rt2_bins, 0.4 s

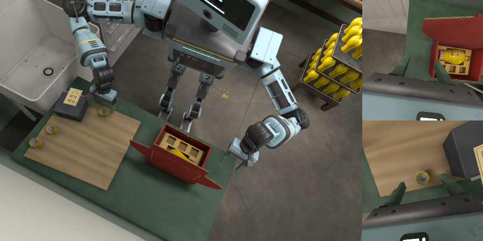R 440 -368 90, 33 -2 -94, -8 -100 0, 92. L 550 272 253, 42 -10 -90, -24 -97 0, 62. Base. Camera 820 -19 1137, -40 4 -92, -30 94 17

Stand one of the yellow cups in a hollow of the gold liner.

0 132 128 111 128 128 128 126 128 128 128 128 128 128 110 128 128 128
